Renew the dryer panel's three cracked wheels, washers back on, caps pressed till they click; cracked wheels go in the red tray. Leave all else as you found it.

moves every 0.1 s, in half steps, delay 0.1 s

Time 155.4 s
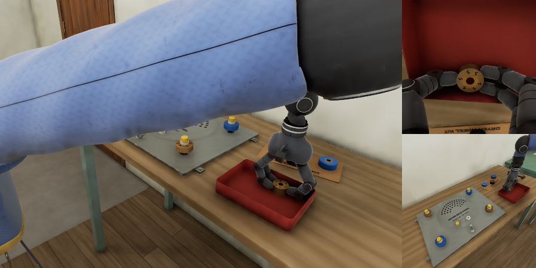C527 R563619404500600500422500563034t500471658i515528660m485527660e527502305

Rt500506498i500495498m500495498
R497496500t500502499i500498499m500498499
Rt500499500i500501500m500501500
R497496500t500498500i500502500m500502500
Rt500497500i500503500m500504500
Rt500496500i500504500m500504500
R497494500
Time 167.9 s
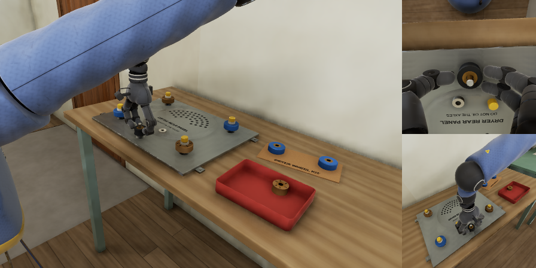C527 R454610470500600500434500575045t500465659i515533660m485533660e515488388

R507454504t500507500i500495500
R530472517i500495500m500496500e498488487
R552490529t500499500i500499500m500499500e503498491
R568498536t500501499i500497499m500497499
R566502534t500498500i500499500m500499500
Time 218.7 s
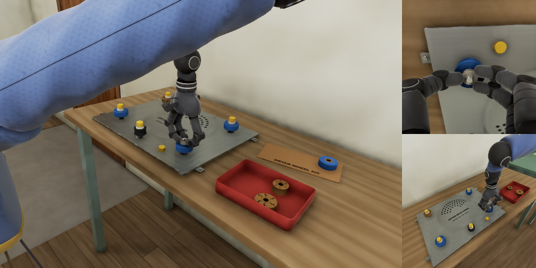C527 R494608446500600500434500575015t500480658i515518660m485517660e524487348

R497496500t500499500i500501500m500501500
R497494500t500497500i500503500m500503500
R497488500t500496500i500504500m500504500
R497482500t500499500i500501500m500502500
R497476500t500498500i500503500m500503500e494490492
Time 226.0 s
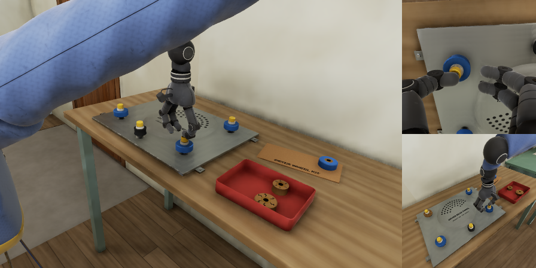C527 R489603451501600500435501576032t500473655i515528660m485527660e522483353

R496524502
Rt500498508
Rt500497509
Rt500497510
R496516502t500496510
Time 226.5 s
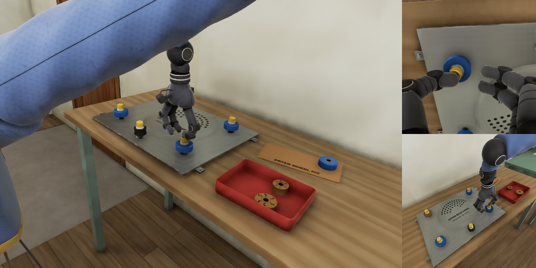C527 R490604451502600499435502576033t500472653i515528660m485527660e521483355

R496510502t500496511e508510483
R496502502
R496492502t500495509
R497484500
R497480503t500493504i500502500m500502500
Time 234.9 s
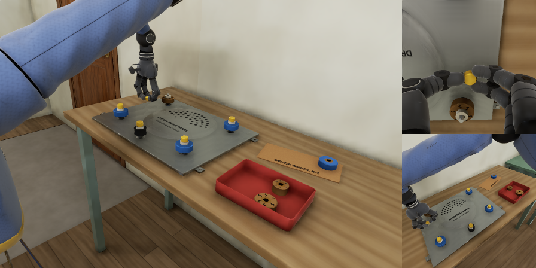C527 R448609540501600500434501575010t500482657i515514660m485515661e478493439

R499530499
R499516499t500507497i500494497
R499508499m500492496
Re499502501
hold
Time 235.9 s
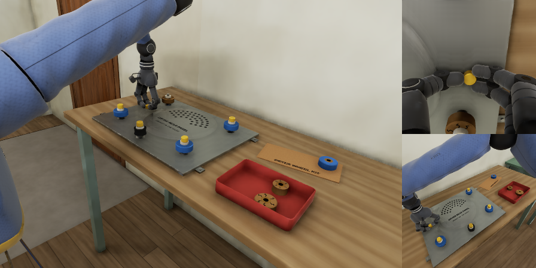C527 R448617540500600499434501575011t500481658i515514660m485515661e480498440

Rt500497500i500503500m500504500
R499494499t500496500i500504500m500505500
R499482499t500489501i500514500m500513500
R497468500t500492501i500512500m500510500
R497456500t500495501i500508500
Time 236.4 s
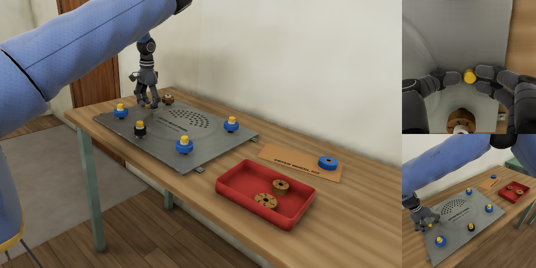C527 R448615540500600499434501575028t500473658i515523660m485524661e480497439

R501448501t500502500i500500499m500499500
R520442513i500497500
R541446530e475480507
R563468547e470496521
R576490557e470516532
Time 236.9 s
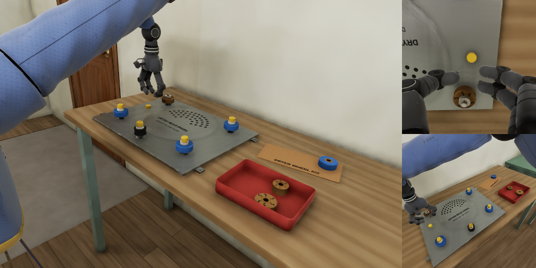C527 R455601544500600500434500575030t500473659i515525660m485525661e477490438

R570506551
R555512538
R529518519
R506524505
R497522500
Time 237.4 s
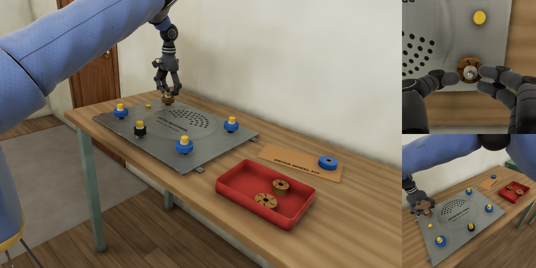C527 R469604554500600499434500575029t500473659i515525660m485525661e471495445

R499516499t500503500i500495500m500495500
R499512499t500510500
R497508497t500510500i500495500m500494500
Rt500503500i500495500m500494500
Rt500496500i500495500m500495500
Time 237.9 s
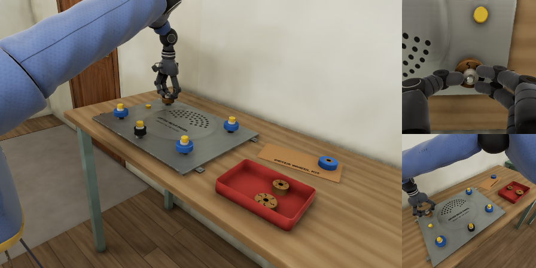C527 R469608554500600500434501575017t500481659i515520660m485520660e472498446

R497502500t500499499i500498499m500498499
Rt500504497i500497498m500498498
Rt500509495i500497497m500497497
Rt500508496
Rt500508497i500494498m500494498
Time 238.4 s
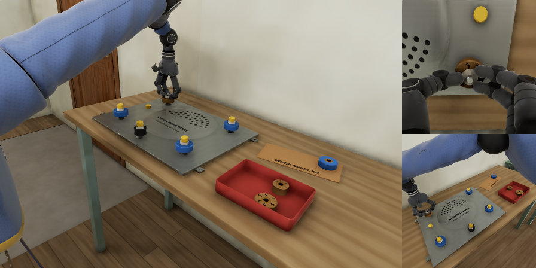C527 R469608554500600500434500575016t500480657i515518659m485518659e472498446

hold
R497498497
R497488497
R499476499
R497464500
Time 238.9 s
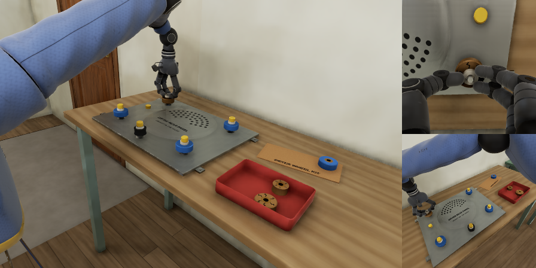C527 R469607554500600500434500575015t500481658i515519660m485518660e472498445

R491462497
R467474488e490484496
R440494480e497488494
R433522476
R443542479
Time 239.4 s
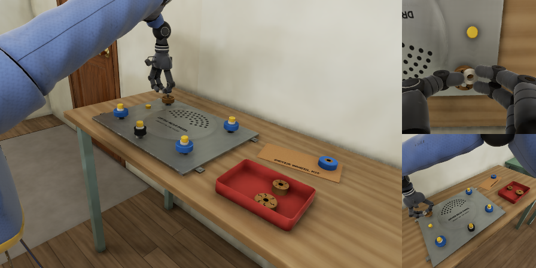C527 R461602552501600500434501575015t500481658i515519660m485518660e471493443

R467552488
R487550496
R497538500t500506498i500493496m500493496
R499528499
R499516499
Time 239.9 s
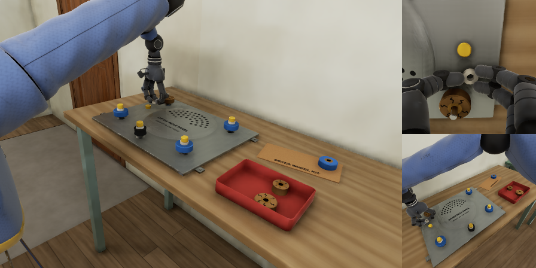C527 R455615550500600499434501575015t500481658i515518660m485518660e474499445

R499508499
hold
hold
R499498499t500505498i500495498m500495498
R499496499t500502499i500498499m500498499
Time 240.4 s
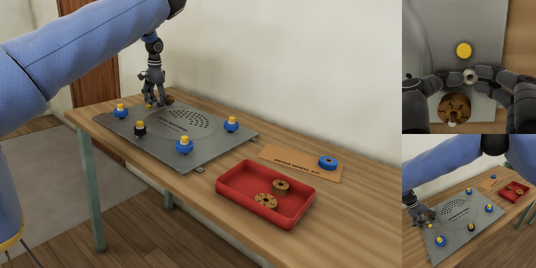C527 R455616550500600499434501575015t500481658i515518660m485518660e475501445

Rt500499500i500501500m500501500
R497494500t500497500i500502500m500502500
R497482500t500496500i500504500m500504500
R499468499t500499500i500501500m500500499e491484497
R499452499t500493500i500507500m500507500e488474495
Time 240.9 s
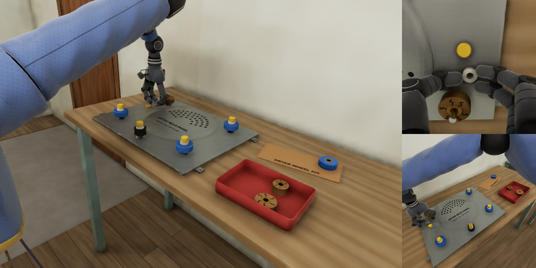C527 R455614550500600499434501575020t500478658i515521660m485520660e475500445

R503442500t500486502i500515502m500515502e486472495
R521436506t500483507i500519509m500520509
R543438515t500486509
R559468522t500492507
R564502522
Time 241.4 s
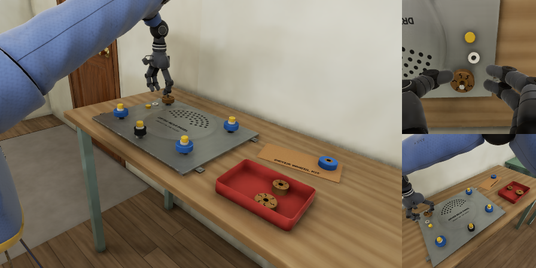C527 R462599552500600500434500575057t500460666i515540668m485539668e471492443

R542534514
R513550504
R497550500
R496536499t500503497i500496494m500496494e504522507
R497522497t500506491i500495493m500495493
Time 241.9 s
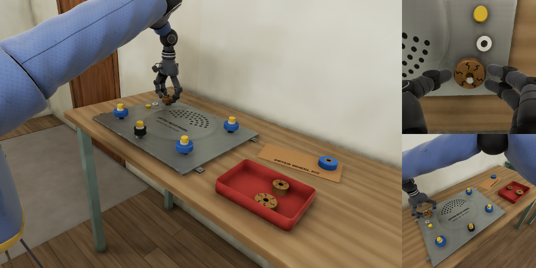C527 R469609555500600499434501575060t500458668i515541669m485540669e472499446

R499508499t500504493i500495493m500495493
R499502499t500502496i500496496m500499499
Rt500499504i500499500m500499500
Rt500502505i500497501m500496500
Rt500507503i500495500m500493498
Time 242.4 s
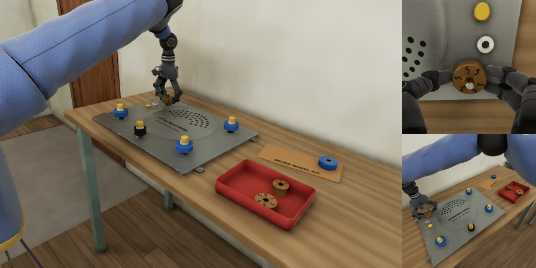C527 R469612554500600500434501575052t500461663i515535662m485537663e473500446

Rt500509500i500494499m500492498
Rt500509497i500493495m500491495
R499496499t500509494
R499488499i500493496
R499478499i500494498
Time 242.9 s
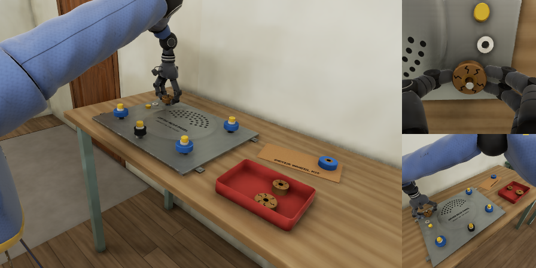C527 R469612554500600499434501575048t500463664i515534660m485535661e473500446

R499470499m500493497
R499466499
R499458499
R501452493
R514456467
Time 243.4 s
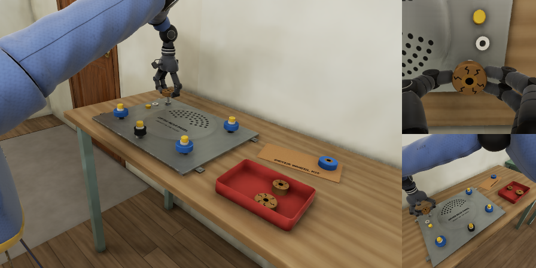C527 R469603554500600500434501575049t500463663i515534660m485535660e471496445

R529466437500498500500e546468447
R542480416e565470430
R548490408500498500500e572476422
R547496405499496501500e572484422
R546496406499496501500e568486418
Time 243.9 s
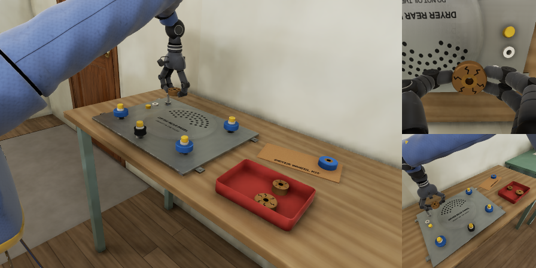C527 R479597535501600500433500574049t500463663i515534660m485535660e485487429

R545496405t500510497i500495499m500493499e561488420
R545496405497498500500e555490420
R546496406497496500500e551492422
R545496408e548492419
R545496408500498500500e545494416
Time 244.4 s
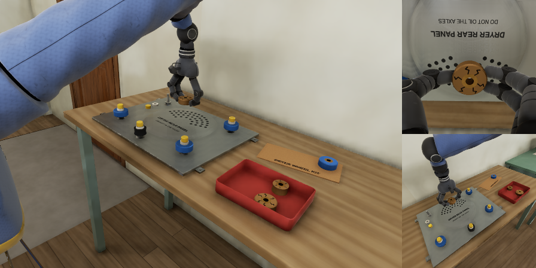C527 R492597509500600500430500572049t500463663i515534661m485535661e502482405

R546498406500496500500e542496416
R546498406e538498418
R545494408497498500500e534498417
R545496408497498500500e530498415
R546498406499496499500e528500414
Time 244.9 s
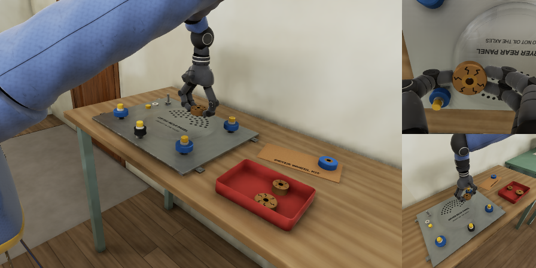C527 R505597483500600500428500570048t500464663i515534661m485535661e513480380

R546496406e525502411
R546496406497498500500e522504411
R546496406497498500500e518506413
R545494408499496499500e517506412
R545496405e514508409
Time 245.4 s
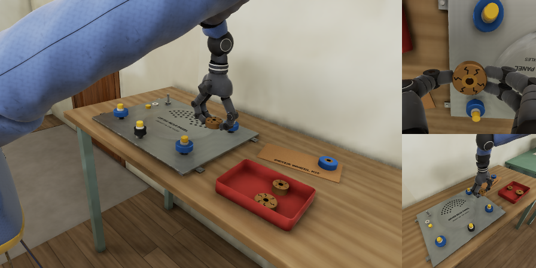C527 R518597458500600500427500568048t500464663i515534661m485535661e519480355

R546496406e511510412
R545496408497498500500e508514415
R545496408497496500500e504514414
R546496406e502516409
R546496406499498499500e500518412
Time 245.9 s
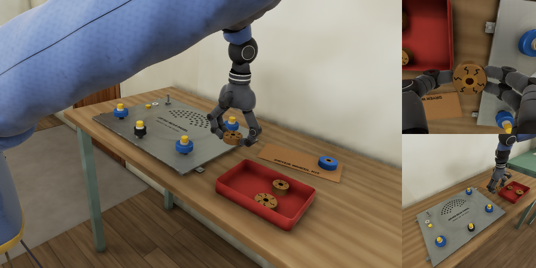C527 R532597432500600500425500566048t500464663i515534661m485535661e522483329

R546496406499496499500e498520414
R545500408e497522418
R542512414499498499500e497528427
R537526425499498499500e501534441
R522534453t500509496i500496499e504530466
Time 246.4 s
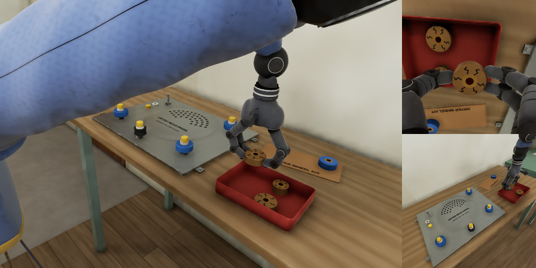C527 R544599407500600501423500564048t500464663i515534661m485535661e521488305

R509530481
R500516497
R496502502
hold
hold
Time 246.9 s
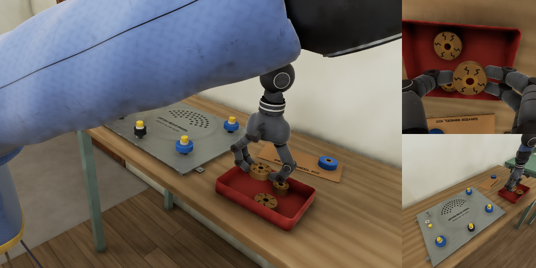C527 R546605403500600500423500563048t500464662i515534661m485535661e522493300

hold
R497498500
hold
R496496502
hold
hold
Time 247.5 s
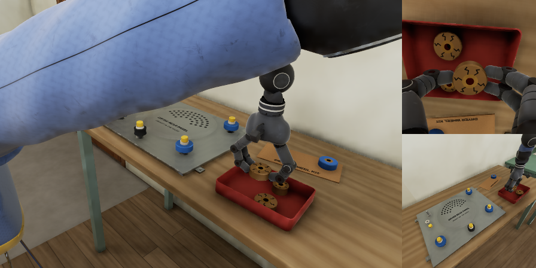C527 R546605403501600500423500564048t500464662i515534661m485535661e522493300

hold
R497528500
R497556500
R497558500
R499540501e512520505
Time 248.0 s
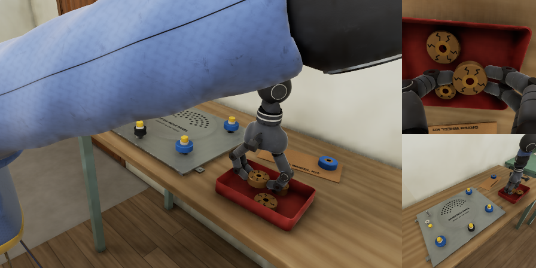C527 R546613403500600500423501564048t500464662i515534661m485535661e523496301

R497522500e506510503
R497506500
hold
hold
hold
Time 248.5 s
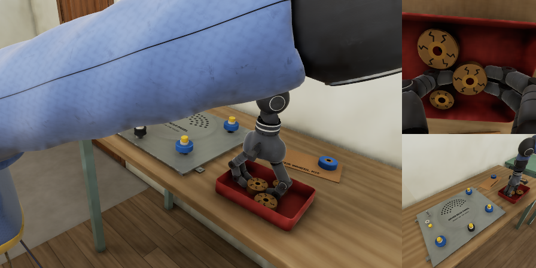C527 R546618403501600500423501564048t500464662i515534661m485535661e525498302

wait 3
R497492500t500505497i500498500m500496499
R497490500t500499500i500499500m500499500
R497490500t500499501i500501502m500501502
R497490500t500497505i500503505m500503505
R497490500t500498506i500503506m500503506
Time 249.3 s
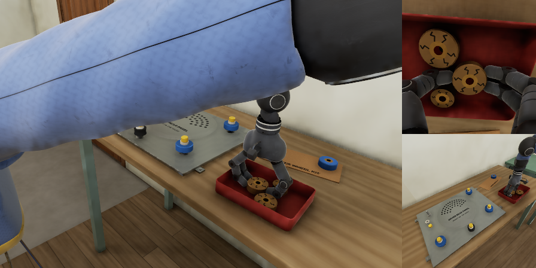C527 R546617403501600500423500564051t500462662i515535661m485536662e524498302

R497488500t500497507i500503506m500503506
R497476500t500498503i500502504
R497462500t500498500i500502502
R497450500
R502444504499500501500e490478502
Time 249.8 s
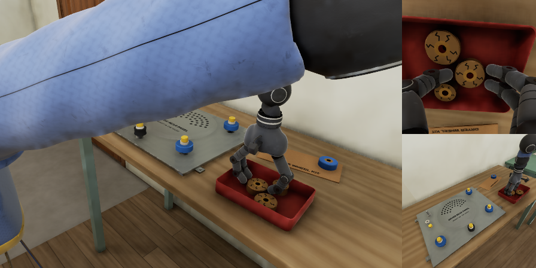C527 R546612403501600500423500563059t500459669i515540669m485541669e523496301

R526452519e495476523
R554468533500502500500e504484545
R572486543500504500500e512492560
R581496548500504500500e515498569
R582498549499504499500e515502574
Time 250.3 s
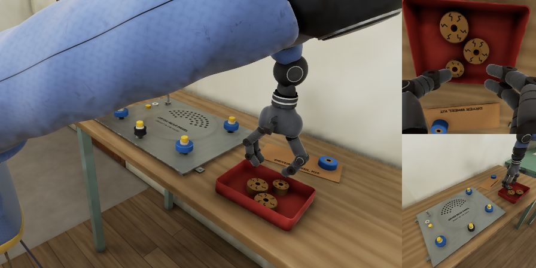C527 R557603409500600500424500565060t500458668i515540669m485541669e523490309

R584496548500504497500e514504579
R582496549e514506579
R582496549500502497500e513510583
R582498549500504497500e512514587
R585498549e510518592
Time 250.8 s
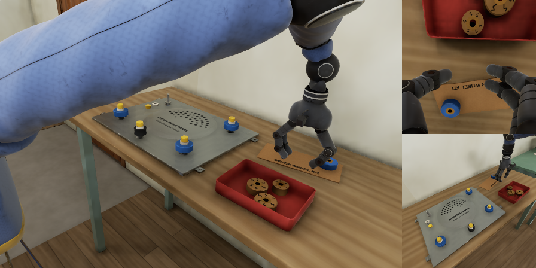C527 R580603422499600499426500567060t500458668i515540669m485541669e526490330

R585496549501504499500e508522597
R582498549
R580502547500504497500
R572506543
R548516528
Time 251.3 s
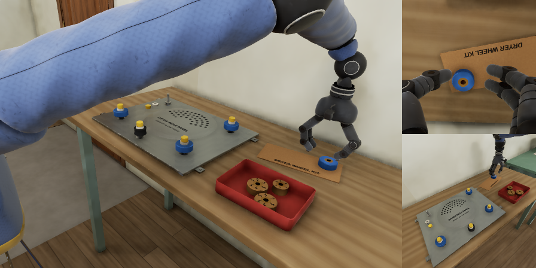C527 R604603435498600500428499569060t500458668i515540669m485541669e527496357

R523520513
R506512503
hold
hold
hold
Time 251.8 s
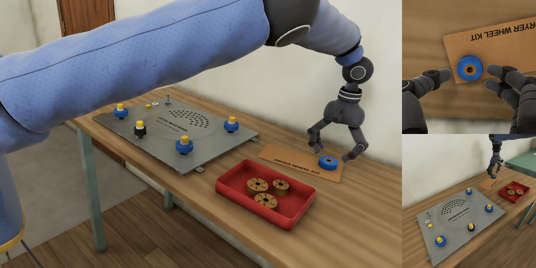C527 R611607439500600500428500570060t500458668i515540669m485541669e528501366

R497518500
R496536499
R497538497
R497526497501502499500
R496514499e511528500
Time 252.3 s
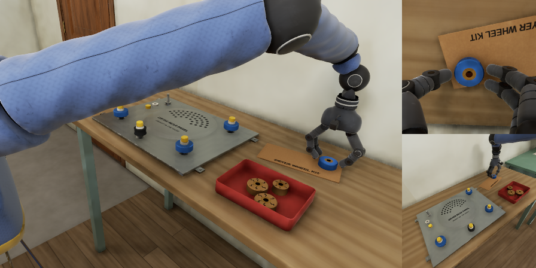C527 R611613440500600500428500569060t500458668i515540669m485541669e529504366

R496506499t500502497i500496494m500496494e510528504
R497504500t500506491i500496492m500495492e508524512
R497506500i500496492
R497504500t500503494i500496495m500496495
R497502500t500499503i500500501m500499500
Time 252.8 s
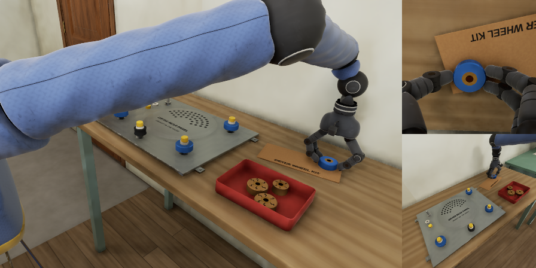C527 R611617439500600500429500570051t500462661i515536662m485536662e531508364

R497500500t500500506i500498501m500497501
Rt500506505i500496501m500495501
Rt500509501i500493498m500494499
Rt500509499
Rt500510495i500492496m500493496
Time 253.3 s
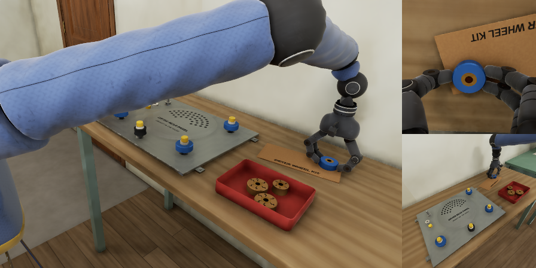C527 R611617439501600500429500570049t500463666i515534662m485534662e531508364

Rt500510494i500493496
hold
R496486499
R496472499m500494498
R497454500
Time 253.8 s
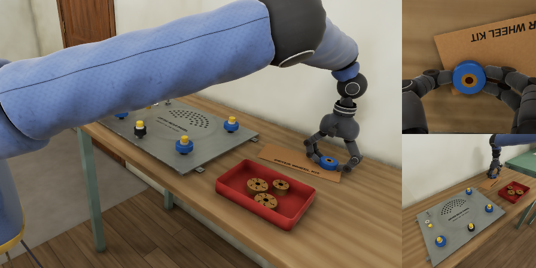C527 R611617439500600500429500570048t500463663i515534660m485534661e531508364

R494442503
R482426511
R467422524
R444440543e483470528
R424470558499502501500e485480527
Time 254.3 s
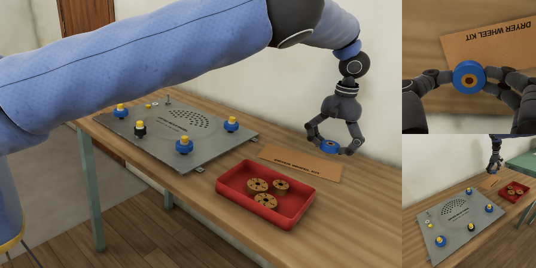C527 R608601442501600501429500570048t500463663i515533660m485534661e528500364

R415488565
R415496568
R415498568
R413496567500502500500
R412496568e490498534
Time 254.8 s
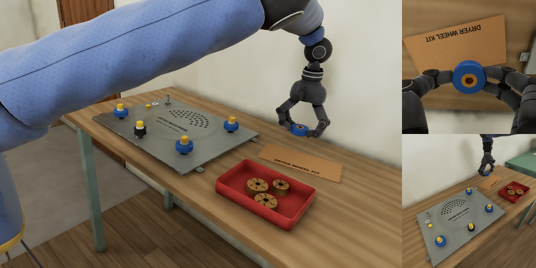C527 R587598459500600500429501571048t500463663i515533660m485534661e525495369

R413496567e489498539
R413496567501502501500e489502541
R413496567e489504541
R415498568e479492552
R413498570e471482555
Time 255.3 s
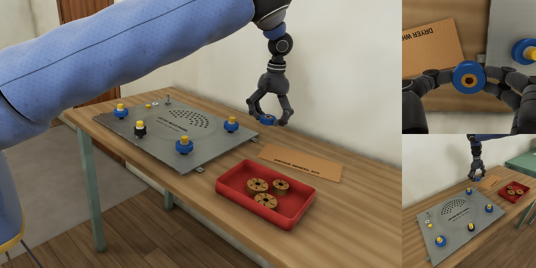C527 R564598478501600500431501572048t500463663i515533660m485534661e521493377

R412496568e472488556
R413494567501502501500e478500553
R416496567e479506555
R416498567t500510496i500494499m500495499
R413498567
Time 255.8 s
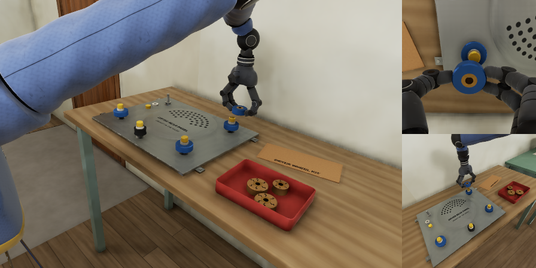C527 R541598496500600500432500573048t500463663i515533660m485534661e514490391

R413498567500502500500
R413496567e467508565
R413496567e461502565
R415496568e449488567
R415498568501502501500e446490567
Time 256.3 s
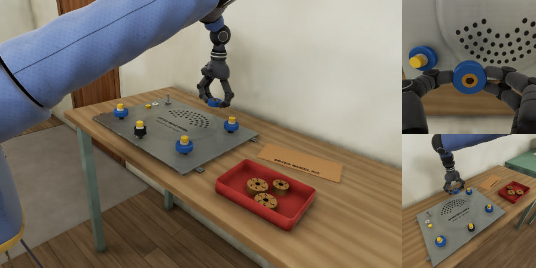C527 R518598515500600499432501574048t500464662i515534661m485534661e505490408

R413498567e450504565
R415498565
R415498568
R413498567
R413498567500502500500e440518570
